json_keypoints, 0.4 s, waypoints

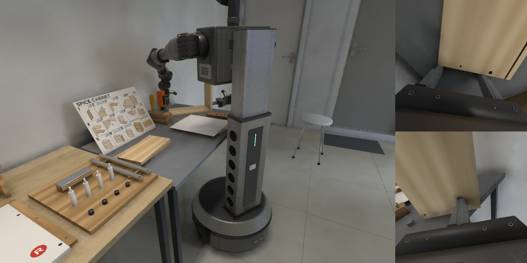R 528 -163 772, 24 97 -10, 97 -24 -1, 0. L 613 194 755, 0 0 -100, -97 25 0, 80. Base. Camera -915 769 1279, 80 -45 -40, -50 -87 -3
{"right": {"points": [499.0, -279.1, 783.6, 518.5, -160.8, 772.2, 537.9, -165.7, 772.1]}, "left": {"points": [612.3, 193.3, 875.4, 564.2, 206.1, 755.3, 661.0, 181.6, 755.5]}, "base": [0.0, 0.0, 0.000]}

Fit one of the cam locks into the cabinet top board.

{"right": {"points": [497.6, -286.8, 784.7, 516.9, -168.5, 773.2, 536.6, -173.5, 773.0]}, "left": {"points": [612.0, 193.2, 875.6, 563.9, 205.9, 755.6, 660.7, 181.2, 755.7]}}
